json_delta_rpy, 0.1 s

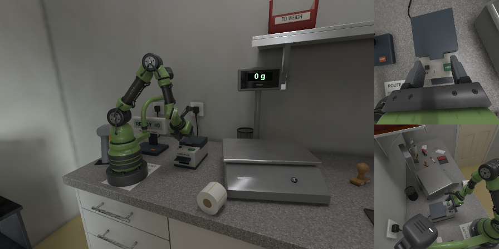R 213 178 146, 0 64 -76, 100 0 -1, 57. Camera 572 -556 419, -42 87 -25, 91 42 -5

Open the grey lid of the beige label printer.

{"arm": {"position": {"x": -0.1, "y": 2.6, "z": -2.7}}}
